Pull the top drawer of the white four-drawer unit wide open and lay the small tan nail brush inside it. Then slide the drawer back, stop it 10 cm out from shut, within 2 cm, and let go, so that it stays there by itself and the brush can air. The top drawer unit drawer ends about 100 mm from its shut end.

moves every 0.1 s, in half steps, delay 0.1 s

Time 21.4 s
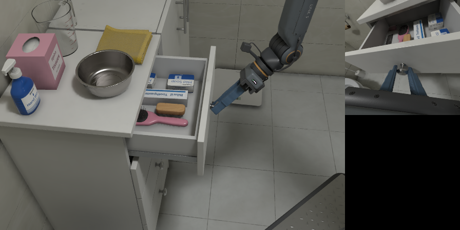C547 R518715458427566481514542590034e587565455

R413502516
R426502514
R442502511
R457502509
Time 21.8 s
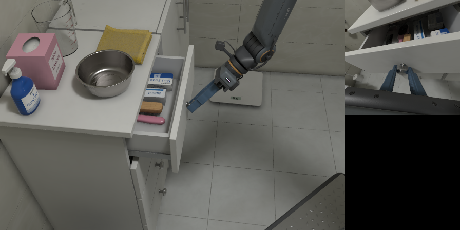C547 R502715461427566481514542590034e581569451

R466502508
R482502505
hold
hold
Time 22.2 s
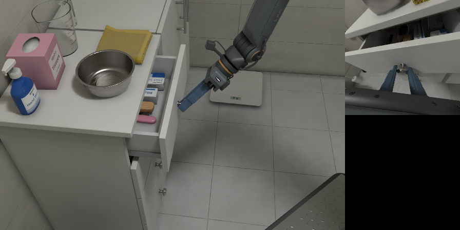C547 R498715461427566481514542590034e579570451

R499502502502500501522
hold
hold
hold
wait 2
